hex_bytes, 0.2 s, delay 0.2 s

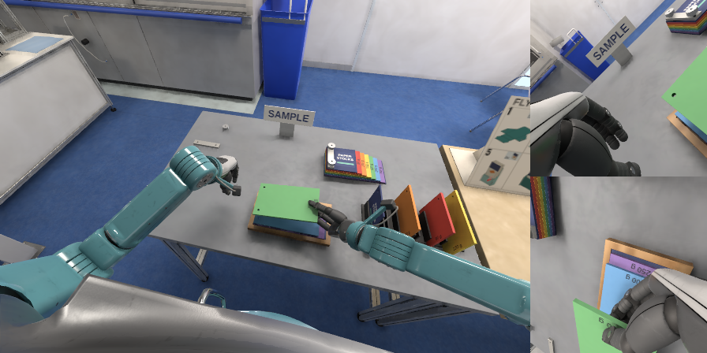R 131 534 307, -72 -1 70, 7 99 9, 0, tips 16 38 123, 21 54 123, 6 53 124. L -103 526 373, 0 100 0, -22 0 -98, 29, tips 15 -25 125, 21 -69 125, 4 -69 126. Base. Camera 636, 0 79 61, 100 0 0

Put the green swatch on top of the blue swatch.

7F783D80080C81C7E5FFF800800800800800800800800800800800800800800800B17800800800800800800800800800800800800
